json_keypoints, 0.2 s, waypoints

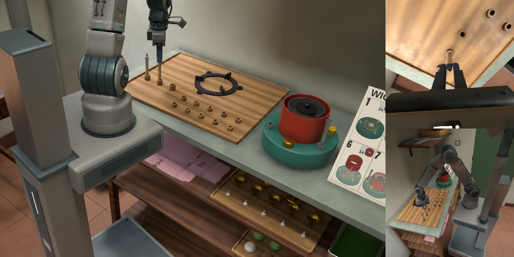R 446 212 128, 0 0 -100, -69 -73 0, 14. Base. Camera -450 -823 786, 59 55 -59, 71 -71 4
{"arm": {"points": [445.8, 212.5, 248.3, 457.8, 224.2, 128.3, 434.8, 199.8, 128.3]}, "base": [0.0, 0.0, 0.000]}

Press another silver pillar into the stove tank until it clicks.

{"arm": {"points": [445.5, 212.6, 248.6, 457.5, 224.4, 128.6, 434.6, 199.9, 128.6]}}
